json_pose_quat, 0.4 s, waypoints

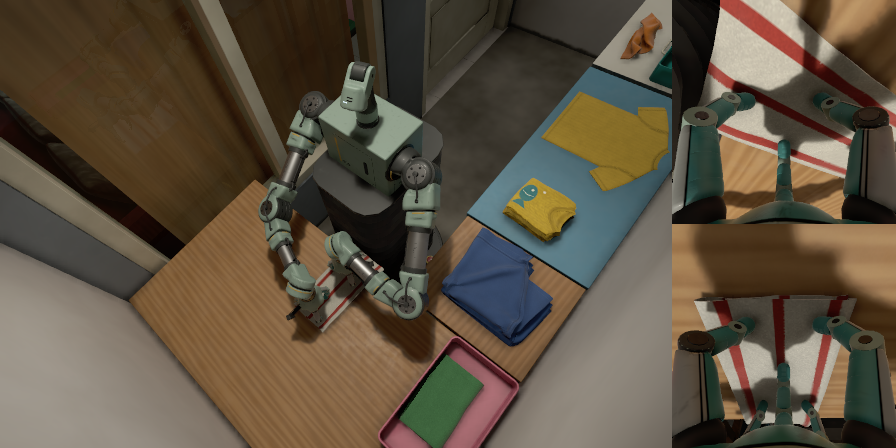R 497 118 797, 0 0 -100, -51 -86 0, 74, tips 0 -45 147, 39 22 147, -39 22 147. L 327 118 796, 0 0 -100, 51 86 0, 75, tips 0 45 147, 39 -22 146, -40 -23 147. Base. Camera 584 613 2204, -23 -42 -88, -68 72 -16
{"right": {"position": [0.497, 0.118, 0.797], "rotation": [0.001, 0.965, -0.262, 0.000], "gripper": 0.074, "thumb": [0.000, -0.045, 0.147], "index": [0.039, 0.022, 0.147], "middle": [-0.039, 0.022, 0.147]}, "left": {"position": [0.327, 0.118, 0.796], "rotation": [0.002, 0.263, 0.965, -0.002], "gripper": 0.075, "thumb": [0.000, 0.045, 0.147], "index": [0.039, -0.022, 0.146], "middle": [-0.040, -0.023, 0.147]}, "base": [0.000, 0.000, 0.000]}

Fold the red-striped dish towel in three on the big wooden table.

{"right": {"position": [0.496, 0.117, 0.806], "rotation": [-0.001, 0.965, -0.262, -0.004], "thumb": [0.000, -0.046, 0.147], "index": [0.038, 0.022, 0.147], "middle": [-0.040, 0.023, 0.147]}, "left": {"position": [0.324, 0.119, 0.806], "rotation": [-0.003, 0.264, 0.964, -0.001], "gripper": 0.077, "index": [0.043, -0.026, 0.147], "middle": [-0.036, -0.025, 0.147]}}
